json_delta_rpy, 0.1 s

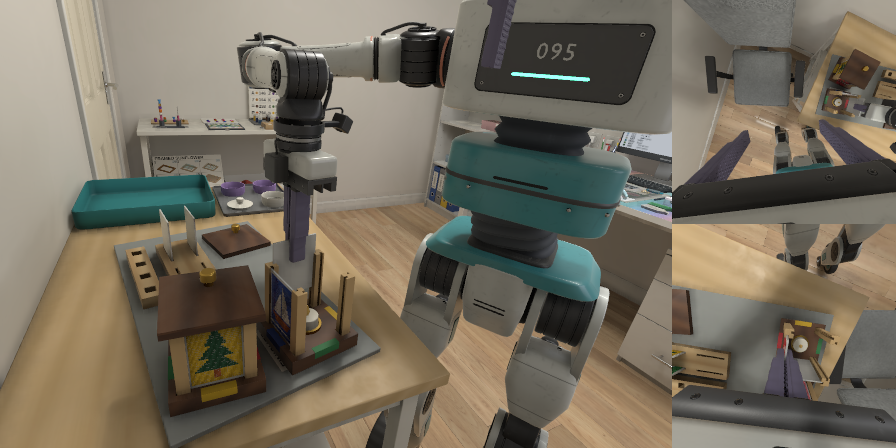R 388 -257 147, 0 0 -100, 33 95 0, 2. L 436 60 442, 0 0 -100, 0 -100 0, 128. Base. Camera 785 76 428, -76 -50 -40, -57 82 7

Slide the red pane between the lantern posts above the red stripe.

{"right": {"position": {"x": 0.1, "y": 0.2, "z": -12.5}, "grip": 0.00}}
